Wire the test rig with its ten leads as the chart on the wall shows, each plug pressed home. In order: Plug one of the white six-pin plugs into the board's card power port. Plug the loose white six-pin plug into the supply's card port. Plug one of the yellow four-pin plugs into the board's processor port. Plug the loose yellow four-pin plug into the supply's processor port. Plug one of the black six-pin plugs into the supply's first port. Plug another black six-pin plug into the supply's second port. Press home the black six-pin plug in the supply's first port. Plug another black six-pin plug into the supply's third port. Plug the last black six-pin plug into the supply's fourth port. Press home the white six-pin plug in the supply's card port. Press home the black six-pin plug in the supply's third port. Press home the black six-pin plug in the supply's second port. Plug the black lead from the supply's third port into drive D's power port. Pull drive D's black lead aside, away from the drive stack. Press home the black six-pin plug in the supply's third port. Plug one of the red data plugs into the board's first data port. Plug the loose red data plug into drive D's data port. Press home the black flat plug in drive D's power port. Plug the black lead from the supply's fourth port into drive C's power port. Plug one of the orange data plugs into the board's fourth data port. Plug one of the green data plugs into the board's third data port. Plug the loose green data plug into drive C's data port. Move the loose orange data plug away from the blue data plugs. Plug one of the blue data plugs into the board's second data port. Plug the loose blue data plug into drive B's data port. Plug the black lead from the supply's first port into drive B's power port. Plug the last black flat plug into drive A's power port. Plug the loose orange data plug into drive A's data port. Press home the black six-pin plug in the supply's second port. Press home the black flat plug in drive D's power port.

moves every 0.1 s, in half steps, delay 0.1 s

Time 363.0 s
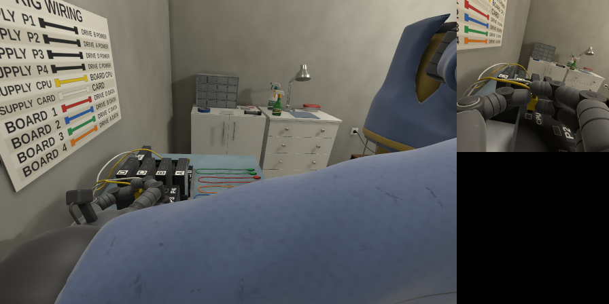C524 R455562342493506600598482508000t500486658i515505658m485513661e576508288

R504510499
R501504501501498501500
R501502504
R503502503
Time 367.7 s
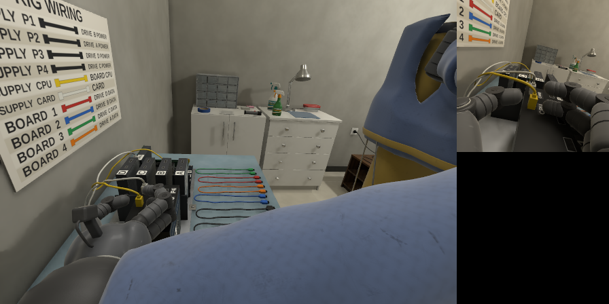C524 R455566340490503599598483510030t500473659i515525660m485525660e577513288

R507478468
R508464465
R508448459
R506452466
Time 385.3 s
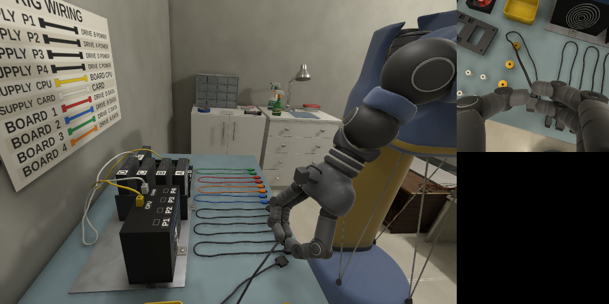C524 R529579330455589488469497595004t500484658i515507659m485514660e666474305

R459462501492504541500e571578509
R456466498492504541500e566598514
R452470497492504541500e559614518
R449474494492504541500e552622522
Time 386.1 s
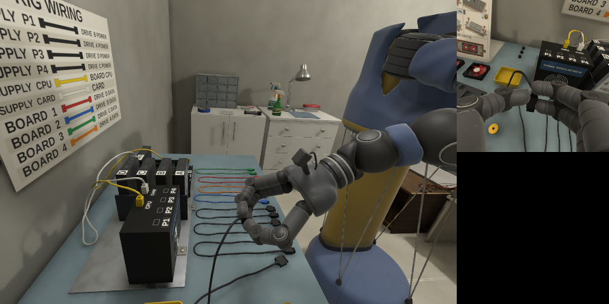C524 R507566327415550485478491597004t500485658i515507659m485514660e687511311

R444480491495504544500
R442482489495504544500
R442482489495502544500e471612539
R441482491497502542500e459602538
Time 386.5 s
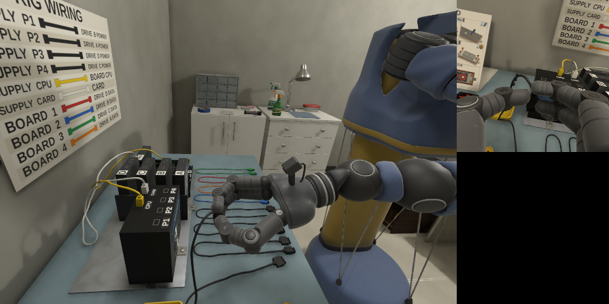C524 R493562325404523487484489598004t500485658i515507659m485514660e687536318

R435484496497502537500
R429490505498502533500
R433498512498500524500
R440504519498500513500
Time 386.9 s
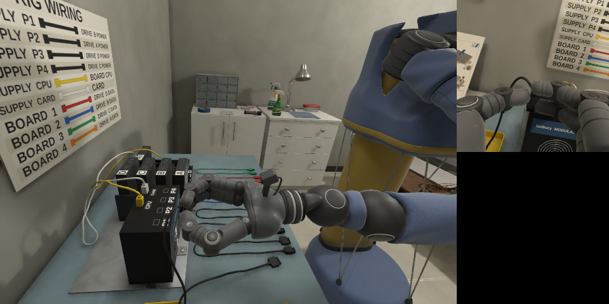C524 R479559324401499488488486598003t500484658i515507659m485514661e676554324

R447506523e439526506
R453504523e443516502
R473502515
R491498508
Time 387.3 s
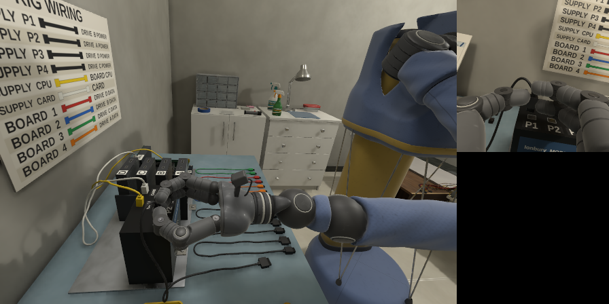C524 R468560328401496488489487599003t500484659i515507659m485514661e664560326

hold
hold
hold
hold
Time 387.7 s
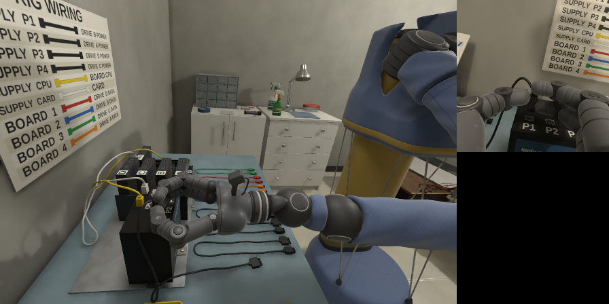C524 R467561328401496488489487598003t500484659i515507659m485514661e662561326

hold
hold
hold
hold
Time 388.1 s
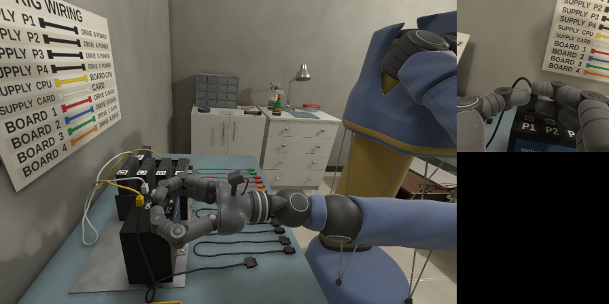C524 R467561328401496488489487598004t500484659i515507659m485514661e662561326

R503506503500498500500
R503514506
R503510506499498501500
hold
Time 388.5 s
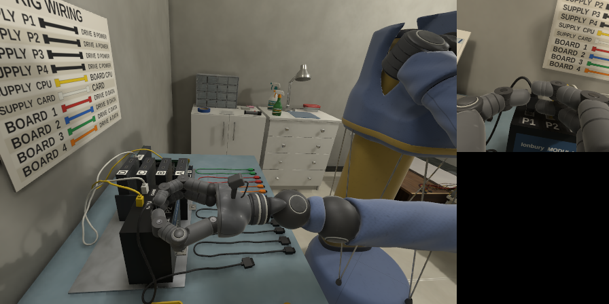C524 R468563329401496487488487598004t500484659i515507659m485514661e662562327

hold
hold
hold
hold
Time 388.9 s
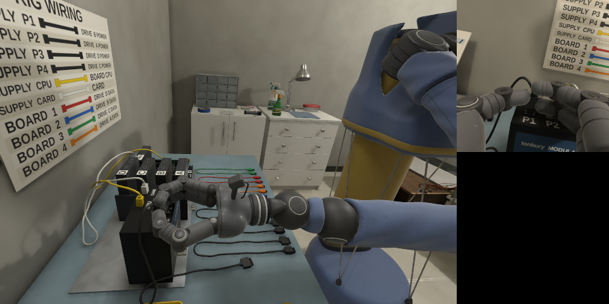C524 R468563329401495487487487598004t500484659i515507659m485514661e662563328

hold
R500494503
hold
hold
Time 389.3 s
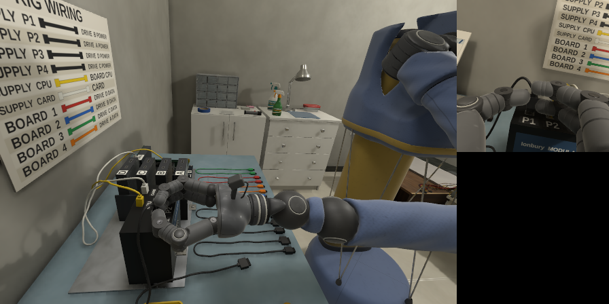C524 R467563329401495487487487598003t500484659i515507659m485514661e662563328

hold
hold
hold
hold
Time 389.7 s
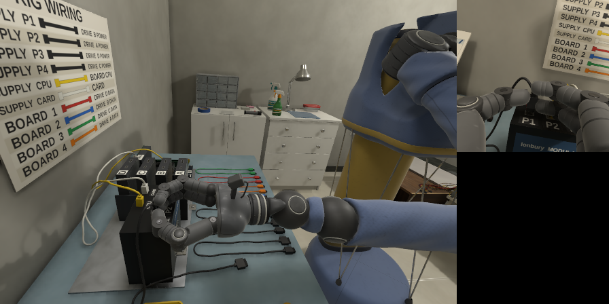C524 R467563329401495487487487598003t500484659i515506659m485514661e662563328

hold
hold
hold
hold
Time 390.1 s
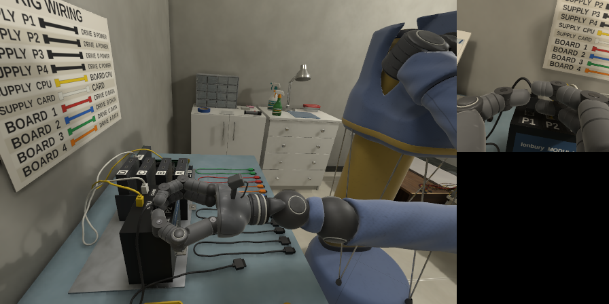C524 R467563329401495487487487598003t500484659i515506659m485514661e662563328

hold
hold
hold
hold
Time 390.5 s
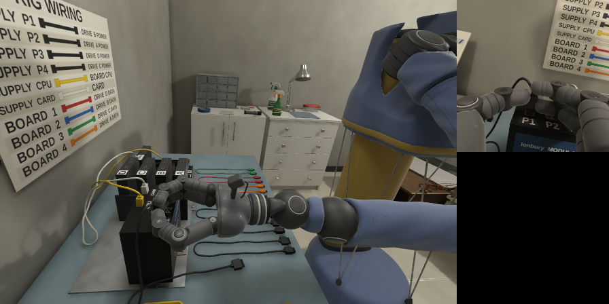C524 R467563329401495487487487598003t500484659i515506659m485514661e662563328

hold
hold
hold
hold
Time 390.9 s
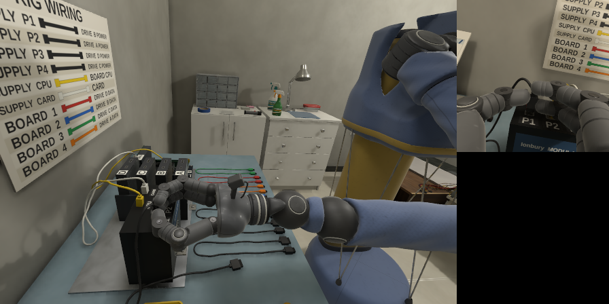C524 R467563329401495487487487598003t500484659i515506659m485514661e662563328

hold
R504498501501502499500
R504502501
R503502500
R501502501
R501500501
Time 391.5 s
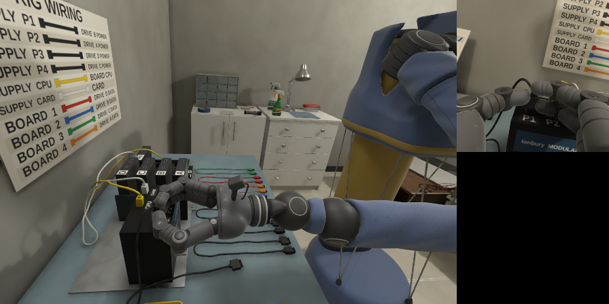C524 R468564328401496488488486598003t500484659i515506659m485514661e663563328

R501502504t500513492i500492495m500486493
R503502503
R501504501
hold
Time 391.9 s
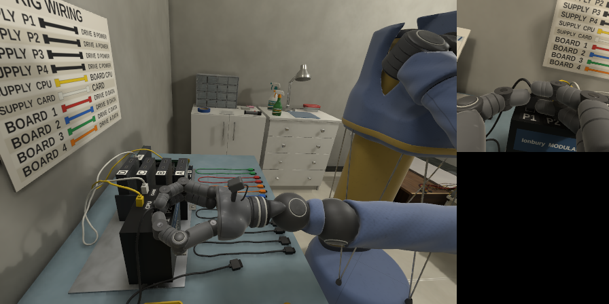C524 R468564329401496488488486598003t500484659i515506658m485514661e663563328

hold
hold
hold
R501504501
R501506501
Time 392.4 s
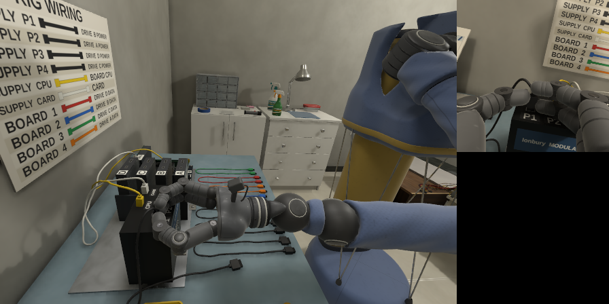C524 R468565328401496488488486598003t500485659i515506658m485514661e662563328

R501508504
hold
R501508501
hold
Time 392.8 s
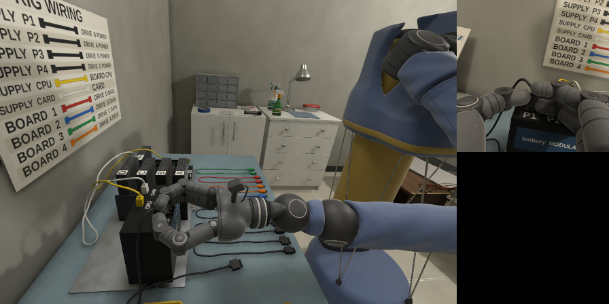C524 R468565329401496488488486598003t500485659i515506658m485514661e662564328

R501506501
hold
hold
R500506503
R500508503
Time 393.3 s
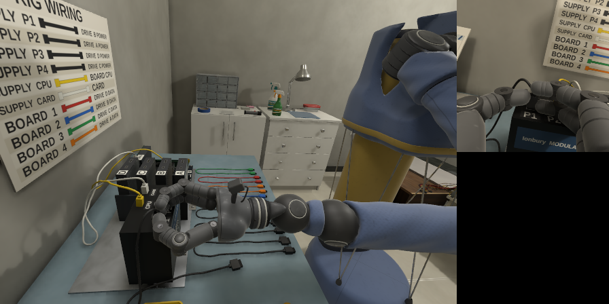C524 R468565328401496488488486598003t500485659i515506658m485515661e662564328

R500508503
hold
R500508503
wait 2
R500504503t500511493i500494497m500488494
R500500503t500502497i500505500m500498497
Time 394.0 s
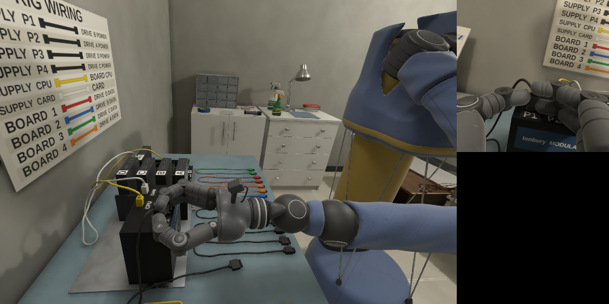C524 R468565328401496488488486598003t500485659i515506658m485515661e662564328

R500498503t500491501i500516502m500508499
R503498503t500487500i500519501m500512499
R513494504t500487501i500516501m500512500
R525490506t500494500i500508500m500510500
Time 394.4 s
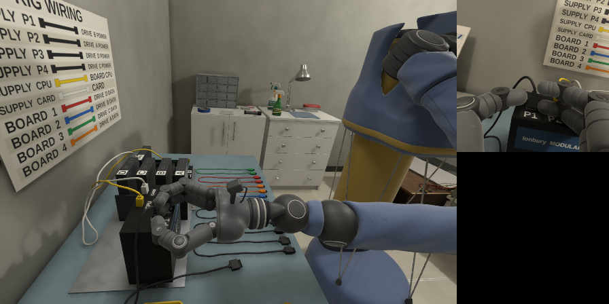C524 R467566328401497488488486598020t500477659i515519660m485521660e662564328

R535484508e525490497
R538476508m500500501
R544462508m500498500
R545454506m500497500
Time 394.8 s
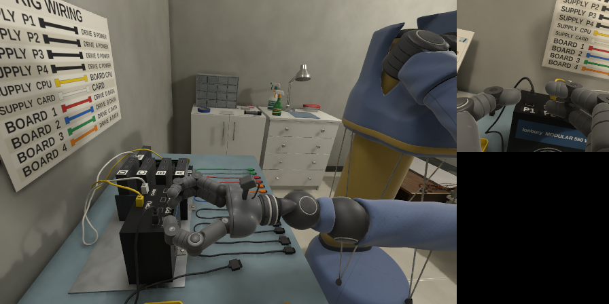C524 R474563329401496487488486598034t500471658i515527660m485530660e669562328

R530464505
hold
hold
R500498503
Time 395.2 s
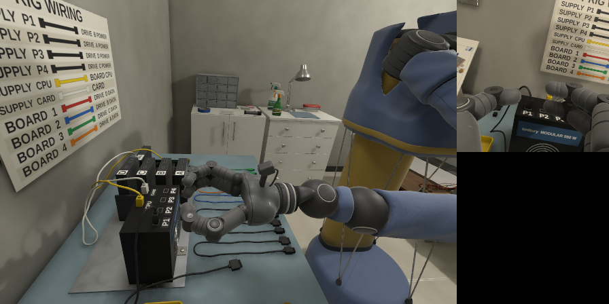C524 R480557330401496487488486598033t500471659i515527660m485527660e674559327

Ri500500501
Rt500493507i500507507m500507507
Rt500474518i500527517m500527517
Rt500457519i500548518m500549518
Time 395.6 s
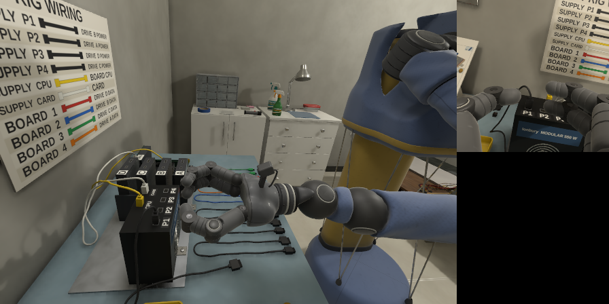C524 R480557330401496488488486598036t500470660i515529662m485529662e675559327

Rt500452510i500552509m500552509
Ri500535501m500535501
Rt500479497i500517498m500516498
Ri500505499m500505499
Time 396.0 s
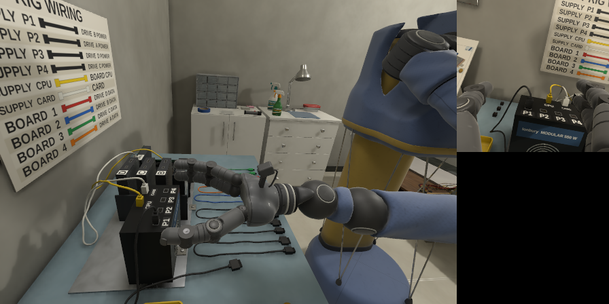C524 R480557330401496488488486598145t500418679i515585679m485586679e675559327

hold
R501496501501502499500t500504500i500496500m500496500
R500490500502508487500t500512500i500488500m500488500
R499486496502516473500t500512500m500489500
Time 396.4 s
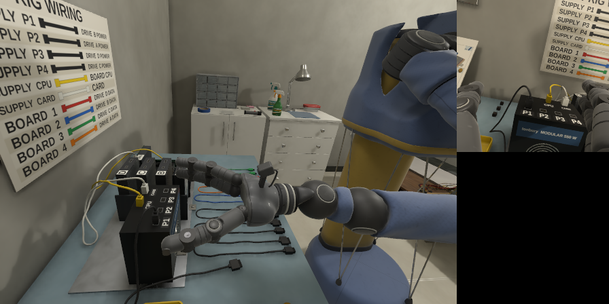C524 R480557330401497488489486598152t500409677i515589678m485589678e675559327

R500482494502518467500t500510499i500490499m500490499e490370432
R500484494502518465500t500507499i500490499m500489499e480366436
R497484494500520463500t500506500i500489500m500489500e470366443
R497484494500520463500t500506500i500488500m500488500e462364450
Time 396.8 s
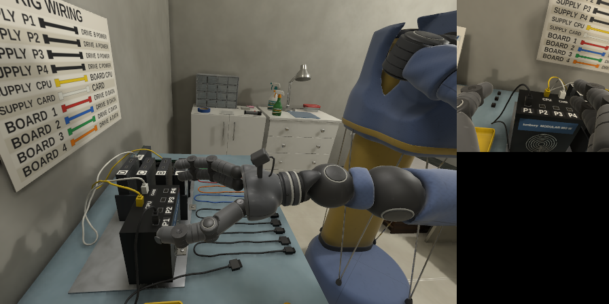C524 R479555329402517500497486599127t500424677i515574678m485573678e673536315

R499482493500518463500t500507500i500488500m500487500
R499482493498518463500t500507500i500488500m500488500
R497484494498520463500t500508500i500488500m500488500
R496484496498520463500t500508500i500488500m500488500
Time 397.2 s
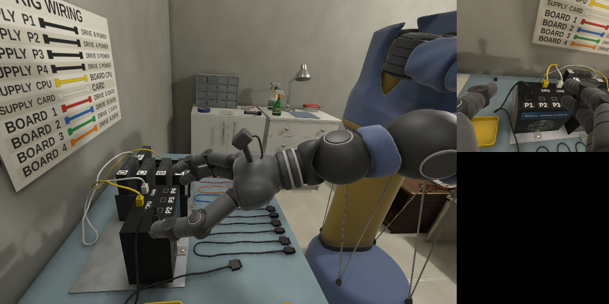C524 R479554328410542513507486599104t500432677i515559678m485558678e665509306

R496484496496518465500t500509500i500488500m500488500
R496484496493518465500t500510500i500488500m500488500
R496484496493520465500t500510500i500488500m500488500
R494484497493520465500t500510500i500488500m500488500
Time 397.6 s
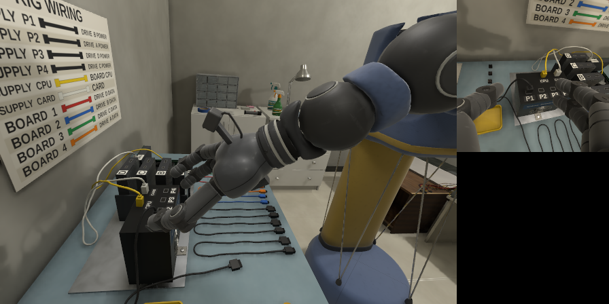C524 R478552326426563523517485597078t500443677i515544678m485544678e651485304

R494486497492520466500t500512500i500488500m500488500e397394517
R494486497492520466500t500512500i500494500m500495500
R494486497491520467500t500512500i500495500m500495500
R493488498491522467500t500512500i500496500m500497500
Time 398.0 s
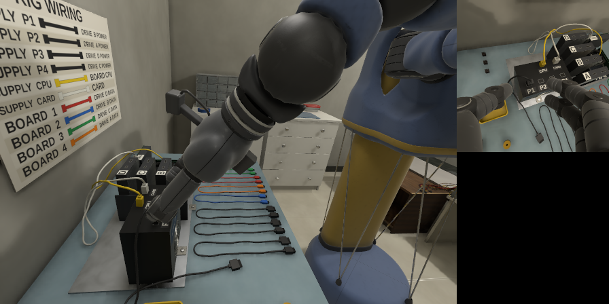C524 R477550325448580529528484595051t500457677i515531678m485530678e632462307

R493488498489524469500t500501500i500499500m500499500
R493490498489524472500t500505499i500494499m500494499
R493490498488526473500t500504500i500499500m500499500
R492490500486528474500
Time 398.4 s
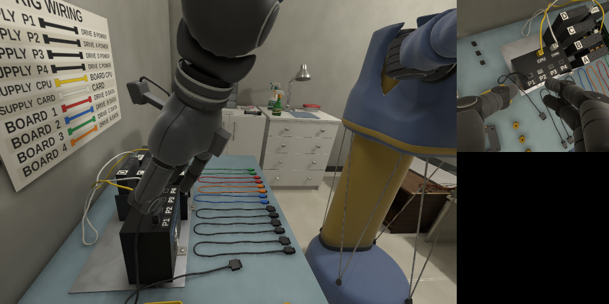C524 R476549324472591530540483590040t500465677i515528678m485527678e610445316

R492492500486528474500t500501500i500500501m500500501
R492494500486528477500t500508498i500494499m500494499
R492494500486530480500t500502500i500501500m500501500
R494496500486532480500i500502500m500502500
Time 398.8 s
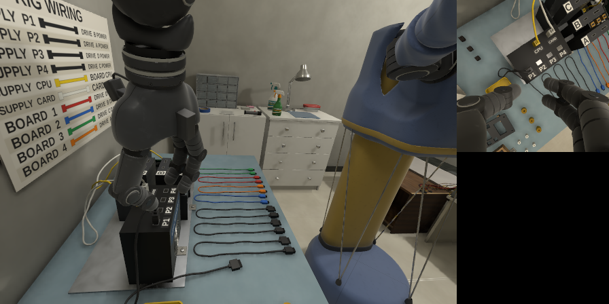C524 R474548323495597524555482582032t500471676i515525678m485525678e586431331

R493496501486534483500
R491498503486534486500
R493498501485534487500
R496498501486534489500
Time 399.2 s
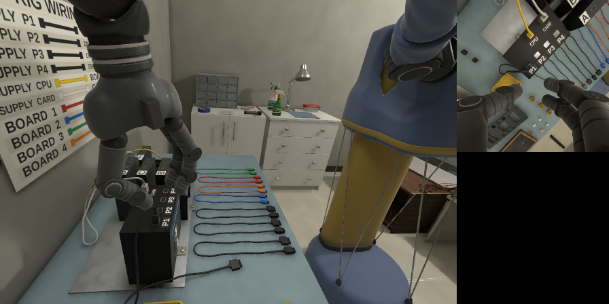C524 R473548323512598514571482568032t500472676i515527678m485527678e567424349

R493498501489536491500
R493500501490536493500
R494502503490538496500
R496502504492538497500
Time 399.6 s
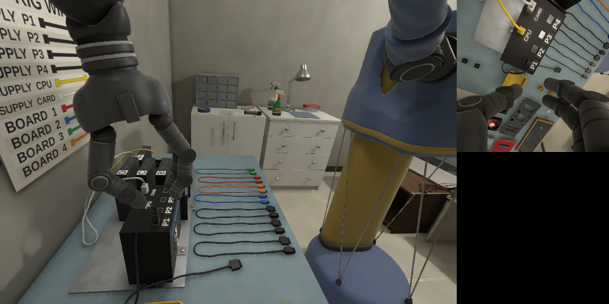C524 R471548322521598502585481548033t500472677i515527678m485527678e556421363

R497502503494538497500
R494502503496538499500
R494504503497538500500
R494502503497538500500
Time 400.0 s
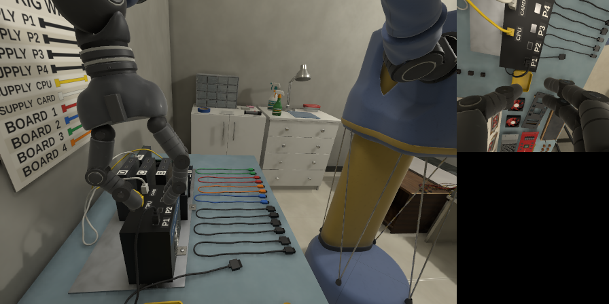C524 R469549322522597491596481523033t500472677i515527678m485527678e552418370

R496502501497538500500
R494502503499538501500
R496502501497536503500
R496502501497536503500
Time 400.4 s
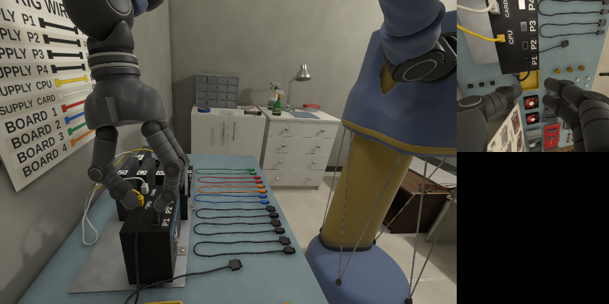C524 R467551322518597484598481495033t500472677i515527678m485527678e551415375

R494502503497538500500
R494502503497538500500
R494504503499538501500
R496502501497536503500
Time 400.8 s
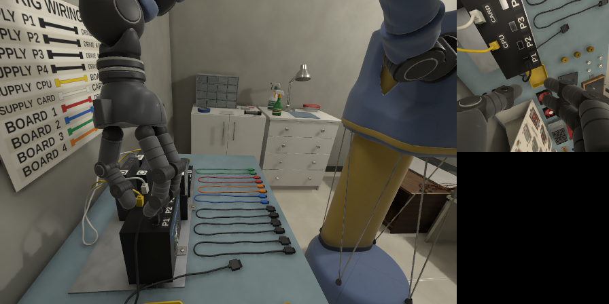C524 R466552322513597478593481468033t500472677i515527678m485527678e551412378

R499500501499522501500
hold
hold
hold
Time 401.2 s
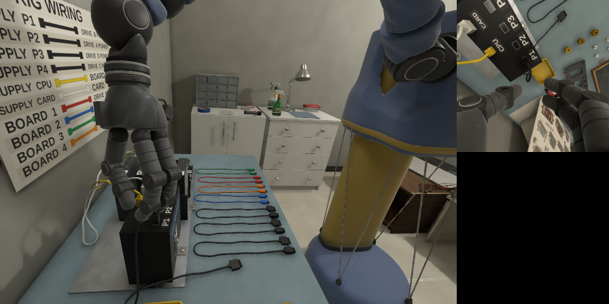C524 R465553321508597475586481453033t500472677i515527678m485527678e552410379

R507510516t500504500i500496500m500496500
R511524526t500503499i500498499m500498499
R511528528t500509497i500492498m500493498
R508524523t500503500i500498500m500498500
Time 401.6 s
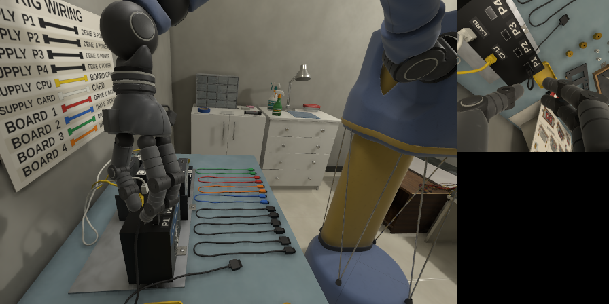C524 R466557325508597475586481453027t500475676i515524678m485524677e552410378

R507520518t500508498i500493499m500493499e483520505
R505514514t500499501i500500501m500500501
R506506509t500497501i500502501m500502501
Rt500495502m500503501
